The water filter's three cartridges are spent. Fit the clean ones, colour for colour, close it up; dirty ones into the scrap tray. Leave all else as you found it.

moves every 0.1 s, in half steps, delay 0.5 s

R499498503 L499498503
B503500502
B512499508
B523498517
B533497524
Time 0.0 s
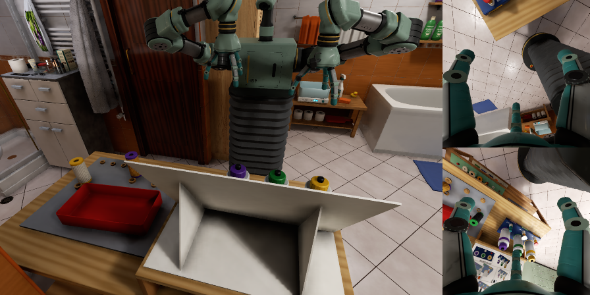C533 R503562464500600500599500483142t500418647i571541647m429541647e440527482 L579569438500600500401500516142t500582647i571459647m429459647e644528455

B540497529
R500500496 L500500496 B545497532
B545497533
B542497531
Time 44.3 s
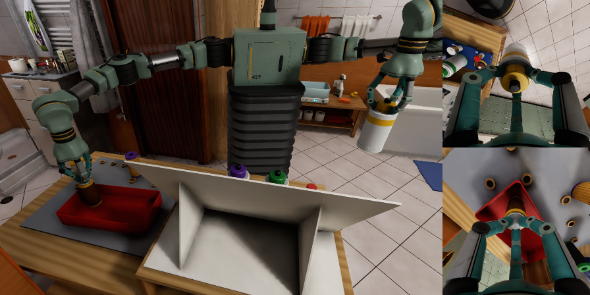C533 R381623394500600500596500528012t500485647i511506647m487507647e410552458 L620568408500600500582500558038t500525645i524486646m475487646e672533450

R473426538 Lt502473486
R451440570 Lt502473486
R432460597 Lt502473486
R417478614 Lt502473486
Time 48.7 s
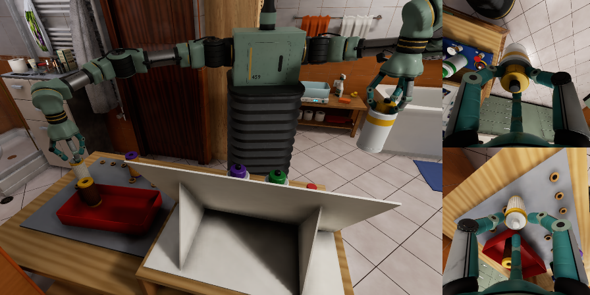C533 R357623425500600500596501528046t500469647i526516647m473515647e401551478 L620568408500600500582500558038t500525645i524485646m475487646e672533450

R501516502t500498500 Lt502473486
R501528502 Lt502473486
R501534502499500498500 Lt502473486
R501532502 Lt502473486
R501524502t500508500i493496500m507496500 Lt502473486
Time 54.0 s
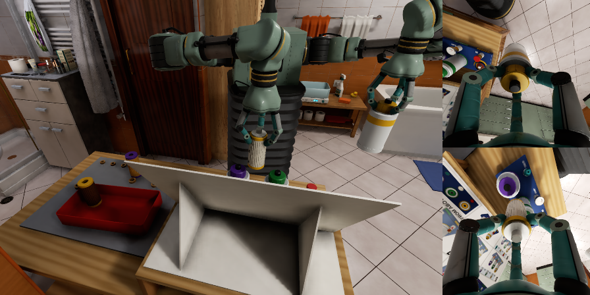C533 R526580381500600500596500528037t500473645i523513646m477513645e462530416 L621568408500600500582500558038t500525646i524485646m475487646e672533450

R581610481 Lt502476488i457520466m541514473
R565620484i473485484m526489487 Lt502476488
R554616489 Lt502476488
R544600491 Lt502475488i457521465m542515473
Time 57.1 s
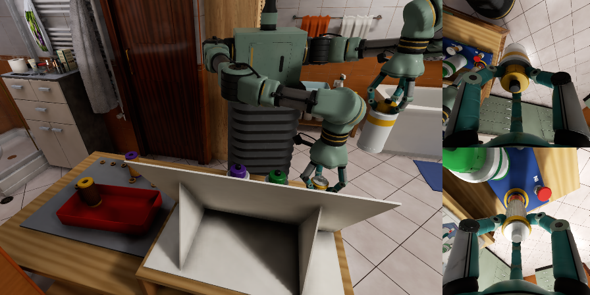C533 R567613371500600500596500528037t500473645i523513646m478513645e509550412 L621568408500600500582500558038t500525646i524485646m475487646e671533450

R498530505 Lt502476488
R497524503 Lt502476488
Lt502476488
R497504503 Lt502475488
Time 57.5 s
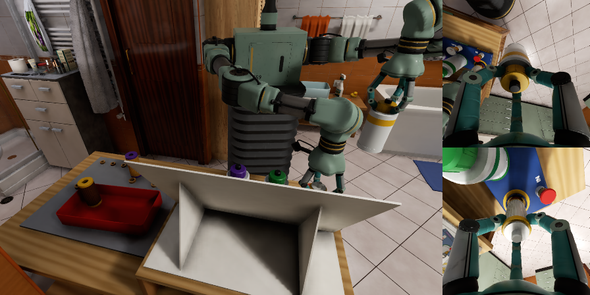C533 R567619371500600500596500528037t500473645i523513646m478513645e509554412 L621568408500600500582500558038t500525646i524485646m475487646e671533450

Lt502475488i457521465
Lt502476488
Lt502476488
Lt502476488i457520466
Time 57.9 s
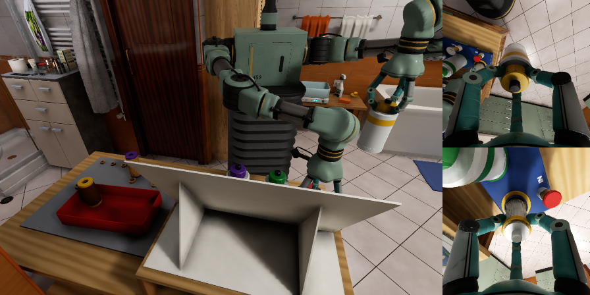C533 R568624371500600500596500528037t500473645i523513645m478513645e510558412 L621568408500600500582500558038t500525646i524485646m475487646e671533450

Rt500511496i482491492m516493494 Lt502476488
Rt500502499i497498499m503499499 Lt502476488
Rt500499500i501500500m499500500 Lt502476488
Rt500498500i502501500m498501500 Lt502476488
Rt500497500i502501500m497502500 Lt502476488
Lt502476488
Rt500498500i501501500 Lt502476488
Ri502502500m498501500 Lt502476488
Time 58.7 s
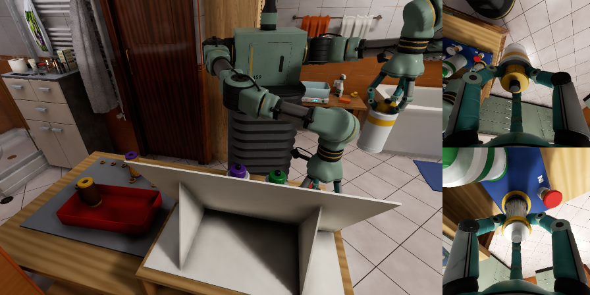C533 R568624371500600500596500528039t500472645i524514646m477514645e510558413 L621568408500600500582500558038t500525646i524485646m475487646e671533450

R497492503t500494501i507504501m494503501 Lt502476488
R497482503t500493501m494503501 Lt502476488
R497462503m494503501 Lt502476488
R497432503 Lt502476488
R490406507 L494496501t502476488
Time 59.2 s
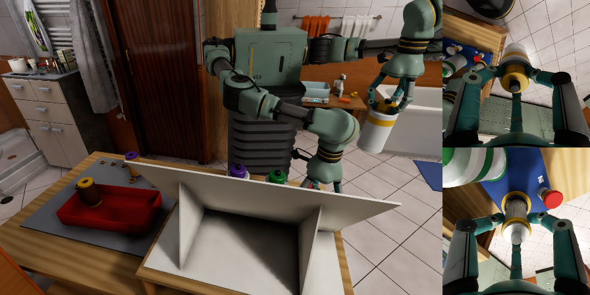C533 R568625371500600500596500528045t500469645i526515646m474516645e510558413 L621568408500600500582500558038t500525646i524485646m475487646e671533450

R470390516i501501500 L484496494498496501500t502476488
R442390526 L467498484498494501500t502476488
R410406538e392454489 L441500465500492500500t502476488
R385430547e372466494 L415500448500492500500t502476488
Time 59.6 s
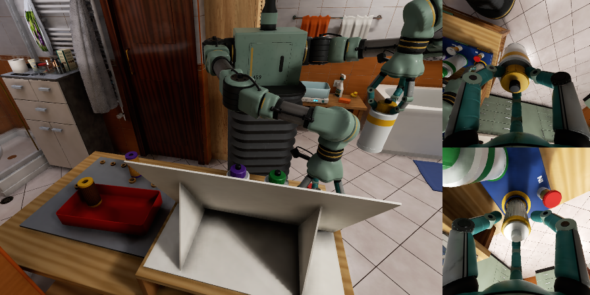C533 R568623371500600500596500528058t500463646i532519647m468518646e510557412 L621568408500600500582500558038t500525646i524485646m475487646e671533450

R369456555e360482501 L394500434500490500500t502476488
R362474558e355492510 L381502426500490500500t502476488
R361484561 L375502422500490500500t502476488e386504407
R361486561 L374502421498492501500t502476488
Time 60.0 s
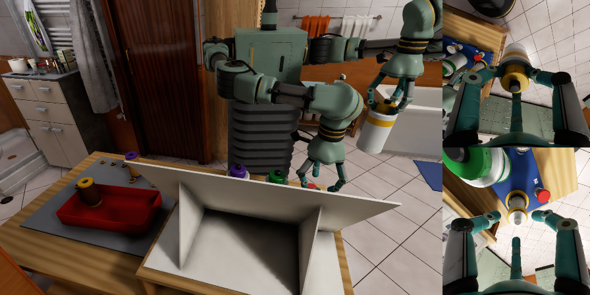C533 R564608372500600499596500528061t500462646i533519647m467519647e504547411 L619568407500600500581500559038t500525646i524485646m475487646e670533448

R361490562 L373506421497492499500t502476488
R361490562 L373504421497490499500t502476488
R361488561 L372502420497490499500t502476488
R361490561 L381514426498490501500t502476488
